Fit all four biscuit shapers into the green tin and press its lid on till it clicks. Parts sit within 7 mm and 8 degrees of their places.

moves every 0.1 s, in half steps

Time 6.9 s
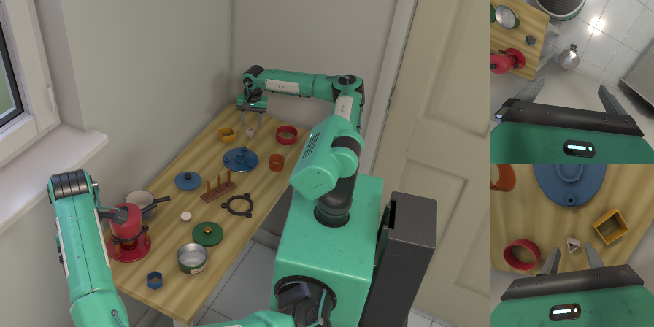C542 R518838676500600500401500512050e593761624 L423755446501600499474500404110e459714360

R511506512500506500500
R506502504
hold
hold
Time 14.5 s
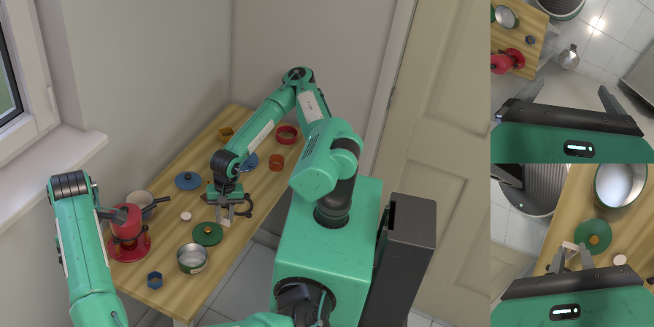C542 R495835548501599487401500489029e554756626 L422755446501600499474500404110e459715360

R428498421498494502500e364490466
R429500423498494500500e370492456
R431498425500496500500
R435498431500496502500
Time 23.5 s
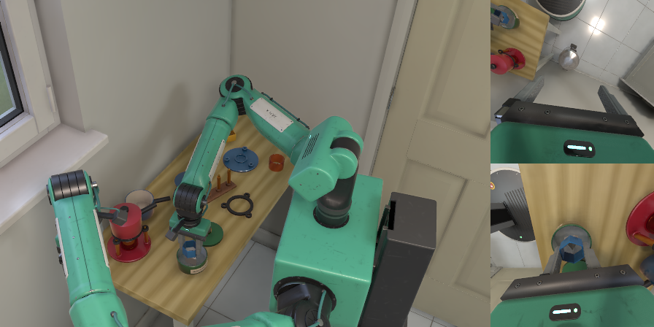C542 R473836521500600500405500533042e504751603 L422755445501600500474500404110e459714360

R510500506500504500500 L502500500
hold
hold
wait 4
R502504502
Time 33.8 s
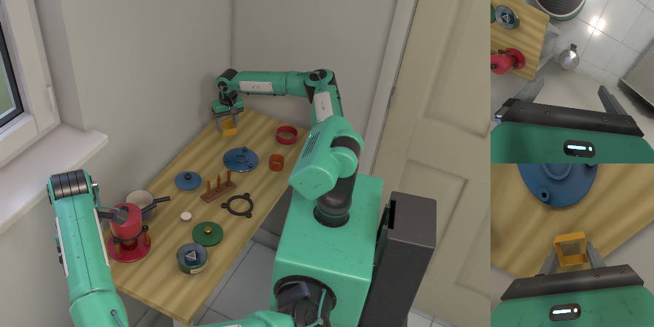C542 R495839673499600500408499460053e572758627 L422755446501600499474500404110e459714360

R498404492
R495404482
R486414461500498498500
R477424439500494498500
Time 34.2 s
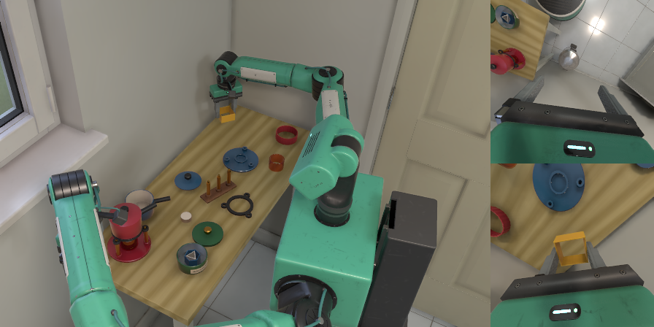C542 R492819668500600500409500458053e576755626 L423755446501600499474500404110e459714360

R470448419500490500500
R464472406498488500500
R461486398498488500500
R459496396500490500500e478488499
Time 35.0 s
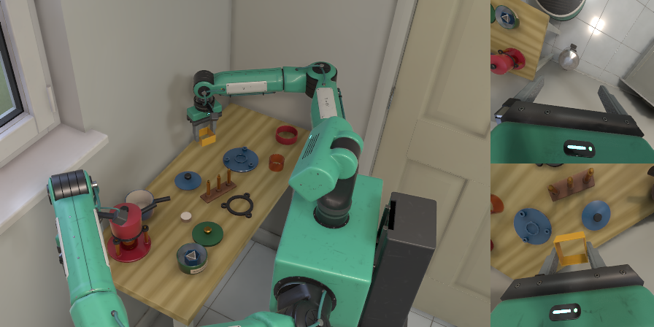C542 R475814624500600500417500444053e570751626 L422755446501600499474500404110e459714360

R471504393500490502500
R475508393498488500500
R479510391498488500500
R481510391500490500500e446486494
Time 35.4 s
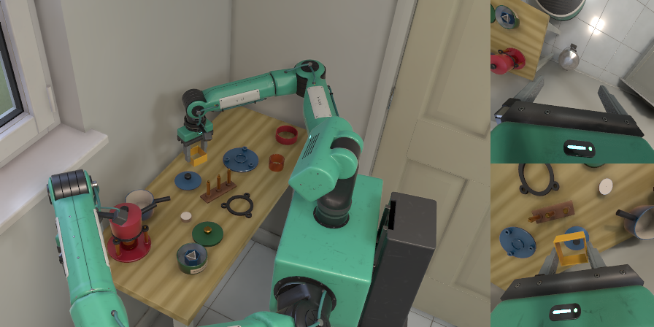C542 R470816600500600500423500437053e561750626 L422755446501600499474500404110e459714360

R485514391500490500500e444482492
R489516392498488500500e439484489
R495518392498488500500
R499520392500490500500
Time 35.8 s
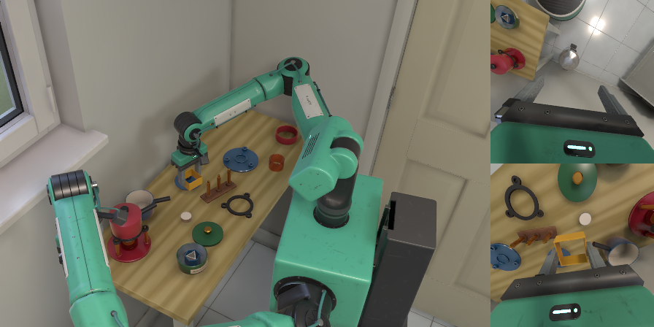C542 R468821576500600500428500430053e548746624 L422755446501600499474500404110e459714360

R503524394500490500500
R505526394498488502500e429496477
R507526392498488502500
R507526392500490500500
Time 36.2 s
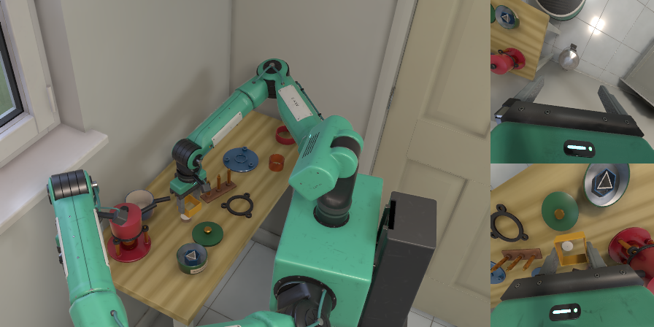C542 R469827552500600500434500425053e532746619 L422755446501600499474500404110e459714360

R509528393500490500500
R509526395498490500500e418506458
R508524404498490500500e420506451
R508522416500490500500e428510453
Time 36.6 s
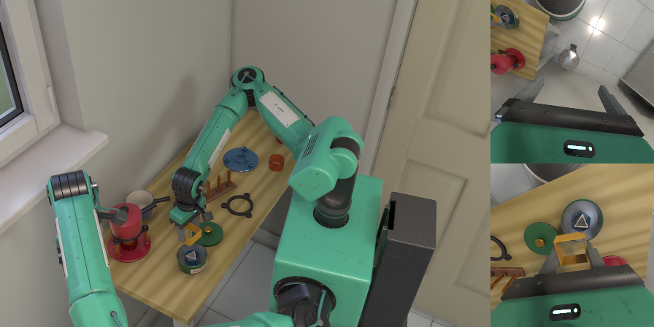C542 R470833530500600500440500420053e513747609 L422755445501600499474500404110e459714360

R505514438e446510462
R504508460498496500500e469508477
R505506478
R503502488
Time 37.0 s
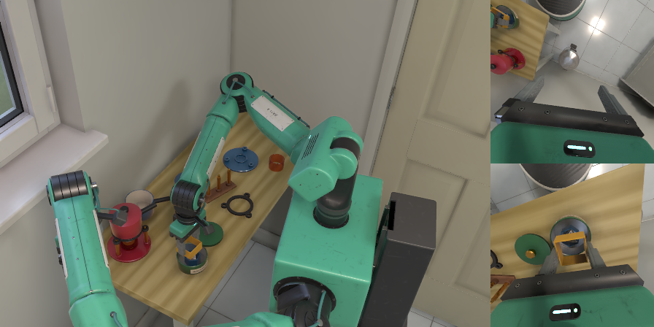C542 R471835522500600500442500418053e505749603 L422755445501600500474500404110e459714360

R502500494
hold
R502498500
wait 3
R502500502
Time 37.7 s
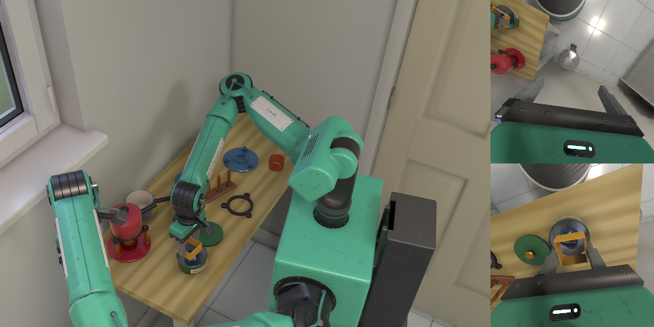C542 R471835522500600500442500418053e504749603 L422755445501600500474500404110e459714360

hold
hold
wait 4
R510506502500498502500
R516512501
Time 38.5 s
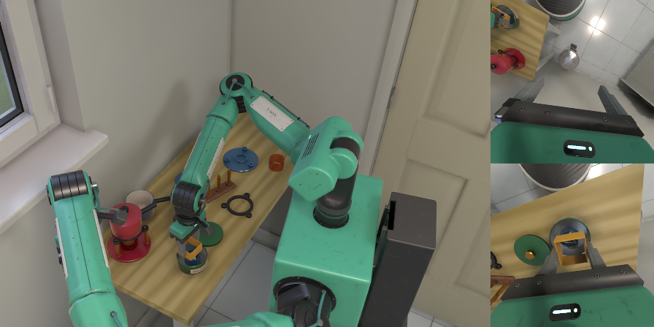C542 R471836522500600500443500418053e505749603 L422755445501600500474500404110e459714360

R514514499
R508516500
R504516500
R502516500
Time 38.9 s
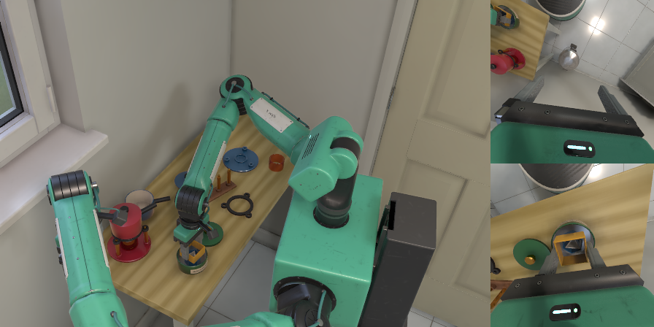C542 R473840522499600500443499418053e505752603 L422755445501600500474500404110e459714360

R502518500
R502520498
R502524498
R502524500
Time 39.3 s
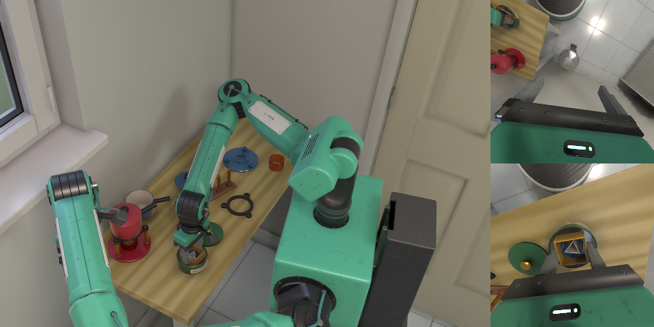C542 R473845522500600500443499418053e504755603 L422755445501600500474500404110e459714360

R500518500
R500512500
hold
hold
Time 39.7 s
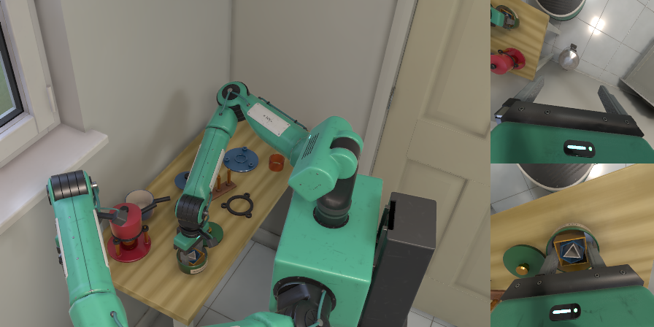C542 R473848522499600500443499418053e503757602 L422755445501600500474500404110e459714360

hold
R502498500502500500510
R502498500502500500506
hold
hold
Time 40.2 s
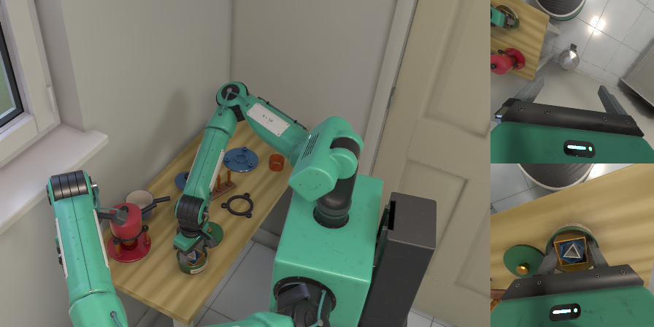C542 R473848522500600500443500418059e503757602 L422755445501600500474500404110e459714360

hold
hold
R502492500
R502482500e500484500
R502470500
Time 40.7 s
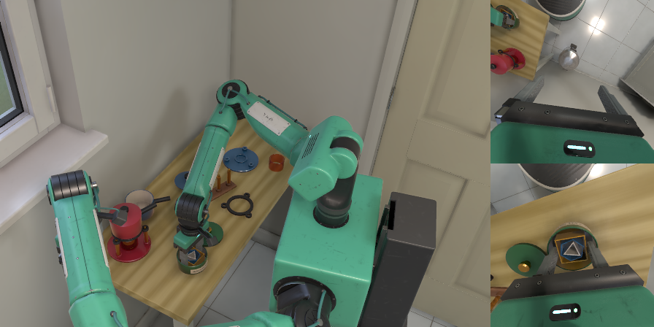C542 R473845522500600500443500418059e503755602 L422755445501600500474500404110e459714360

R504460500
R506446508
R515440519498502500481
R534454547500508500500
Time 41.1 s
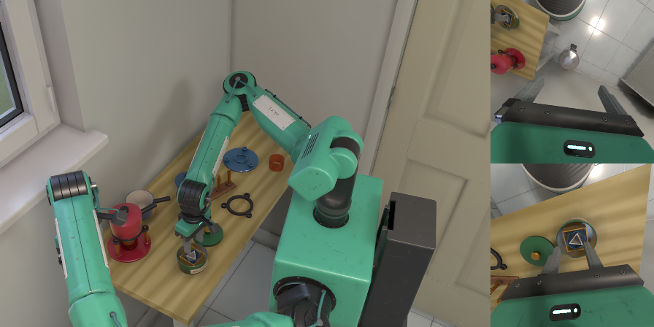C542 R475834525499600500442500418040e507749605 L422755445501600500474500404110e459714360

R551472572500512500500
R560488585500514500500e603496560
R564496587500514500500e613504555
R562500585500514498500e618508551
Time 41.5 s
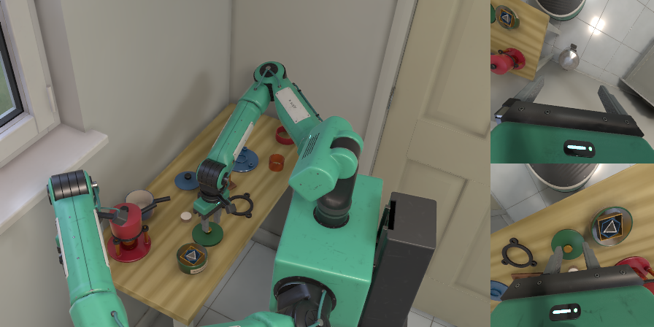C542 R488832544499600500434499425040e530748619 L423755446501600500474500404110e459714360

R562500585500514498500
R562500585500512500500
R562500587502512500500
R562498587502514500500
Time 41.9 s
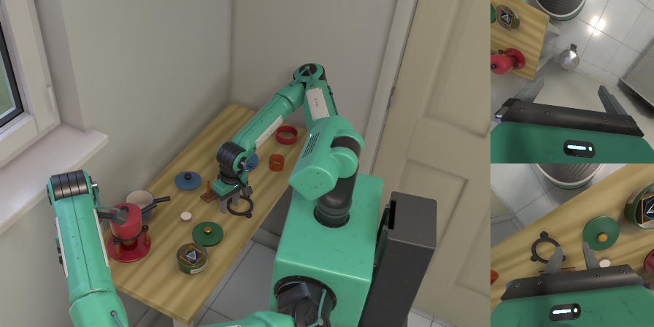C542 R501832563499600500427499432040e562753626 L423755446501600500474500404110e459714360

R562498585502514498500
R562500585502514498500
R560500585500514500500
R562498585500514500500e628544462
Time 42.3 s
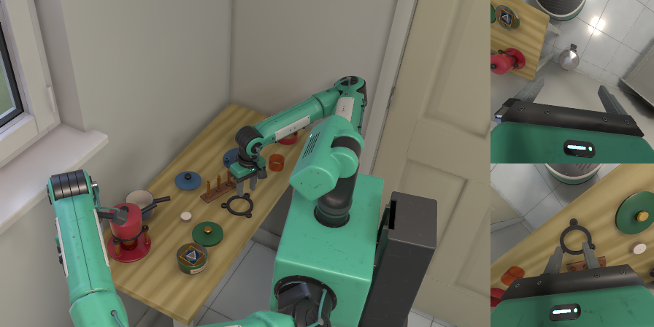C542 R515832582499600499420499441040e595761623 L422755446501600500474500404110e459714360

R562498585502512498500e614544459
R560498583502512500500
R560500585502514500500
R560500585502514498500e574526455
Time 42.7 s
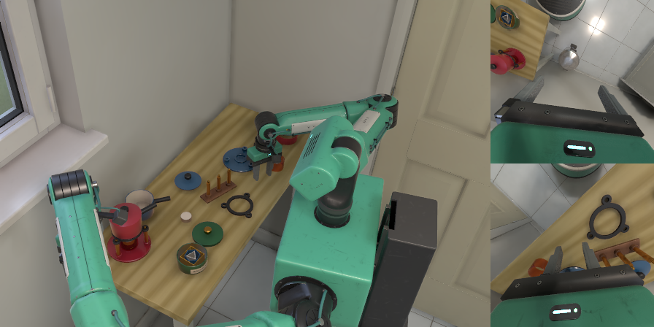C542 R528832602500600499414499449040e619770612 L423755446501600500474500404110e459714360

R560498585502514498500e560524457
R556500588500514500500e546512464
R552500590500514500500e539510470
R548502590502514500500e523510479
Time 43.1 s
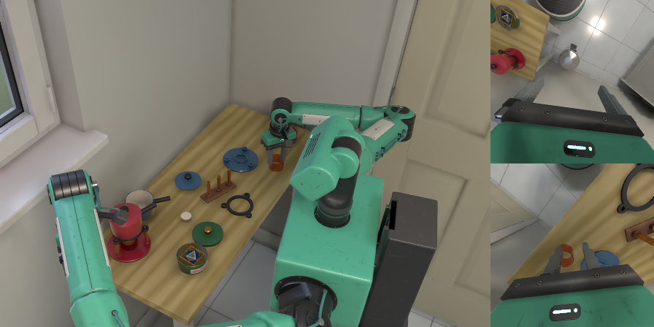C542 R540833622499600499409499458040e631774603 L423755446501600500474500404110e459714360

R546504592502514498500e512504489
R540504594502514498500e504498498
R534506597502514500500e496498504
R528508597502512500500e485500513
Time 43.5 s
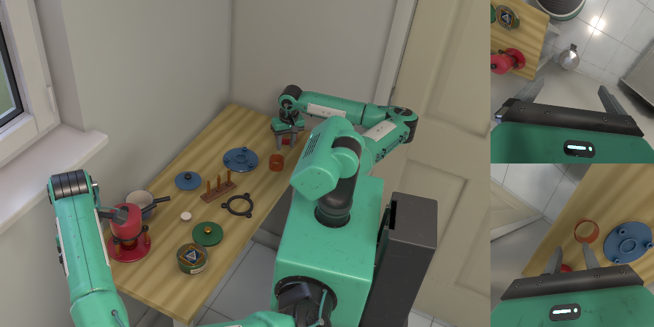C542 R549835643500600499405500468040e633774601 L422755446501600500474500404110e459714360

R526510599500512500500e475496521
R520512601500514500500e467492527
R514512597502514500500e461494530
R508510586504512500500e457492532
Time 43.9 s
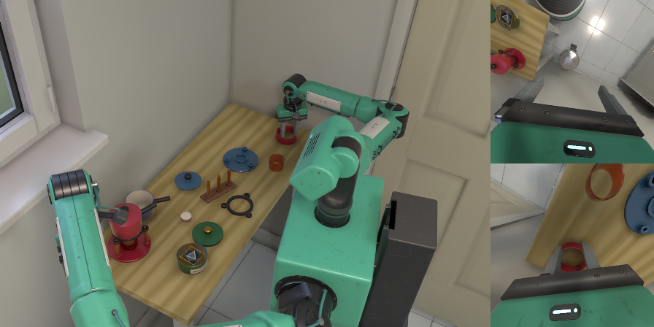C542 R553838666500600498402499478040e627774607 L422755446501600499474500404110e459714360

R505506570502510500500e459488530
R502504548502506500500e469494521
R499502528502504500500e481494513
R501500516
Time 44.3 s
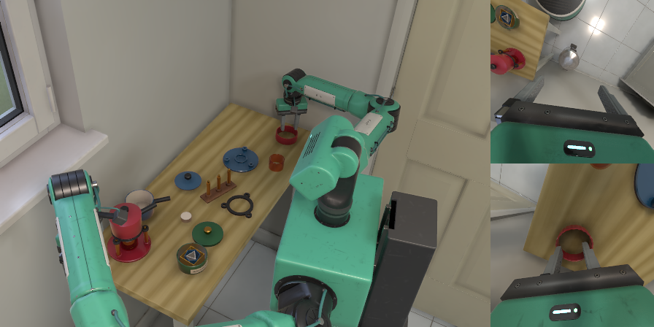C542 R554839675500600499401500483040e621772611 L422755446501600499474500404110e459714360

R500498508
hold
hold
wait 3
R500496496
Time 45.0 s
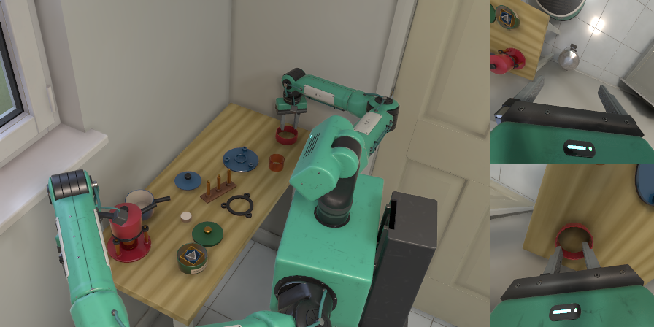C542 R554839676500600499401500483040e620771612 L422755446501600499474500404110e459714360

hold
hold
hold
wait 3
R498504498502500500500
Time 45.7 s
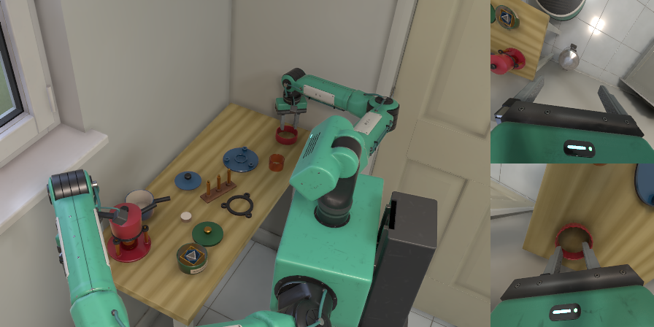C542 R553839676500600499401500483040e620771611 L422755446501600499474500404110e459714360

R496514500
R496522500
R498528500
R500526498
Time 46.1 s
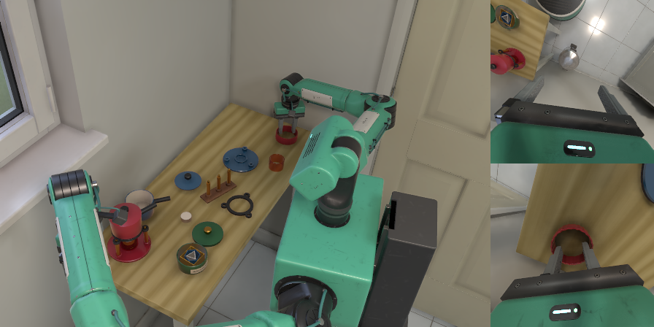C542 R552845676500600500401500483040e618771613 L422755446501600499474500404110e459714360

R502518498502500502520
R502508498
R504500498500500500500
hold
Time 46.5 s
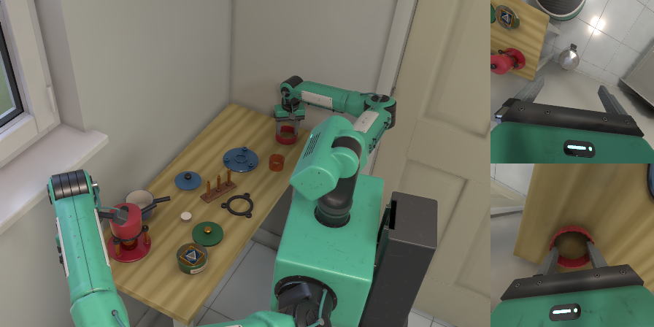C542 R553847676500600500401500483058e618771613 L423755446501600499474500404110e459714360

hold
hold
R500482498e504506496
R500464496e506504496
R500442492e508500496
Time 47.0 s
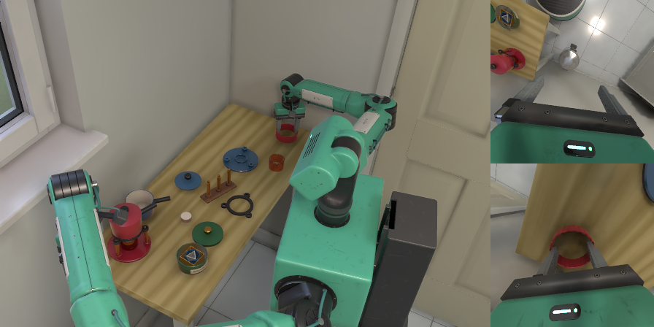C542 R553844676499600500401499483058e619771612 L422755446501600499474500404110e459714360

R495424482e510504494
R488426456500496500500
R483440431500490500500
R476462413500488500500e525504483
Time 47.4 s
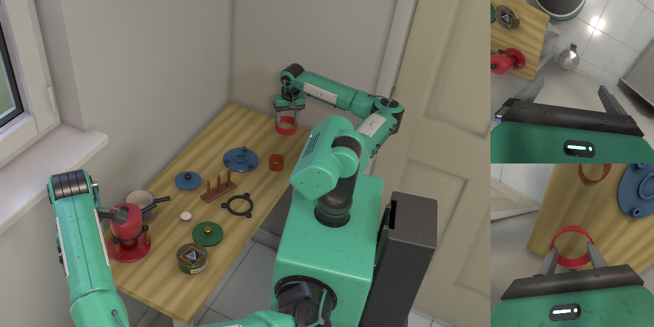C542 R550829668499600501402500479058e624772609 L422755446501600499474500404110e459714360

R474484401500486500500e523508483
R471496397500486500500e519506485
R471498395498486500500e514504489
R471500395498486500500e506506494
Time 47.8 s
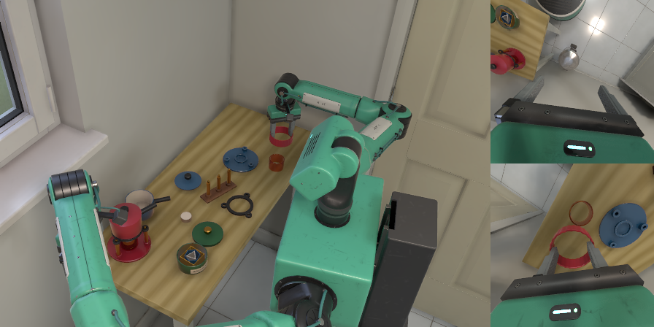C542 R544827646500600501405500469058e629773605 L423755446501600499474500404110e459714360

R469500395498486500500e502502498
R467498395498486500500e500498502
R467500395498486500500e490496508
R465500397498486500500e483494515
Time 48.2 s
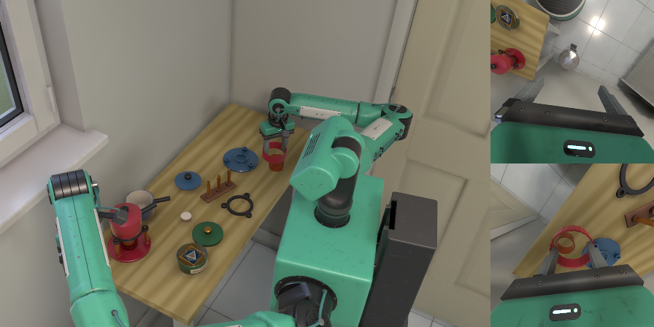C542 R537827623500600501409500459058e629774605 L423755446501600499474500404110e459714360

R463500398498486500500e473490521
R460500400500486502500e461484528
R456502400500486502500e450480536
R456502402498486500500e436476543
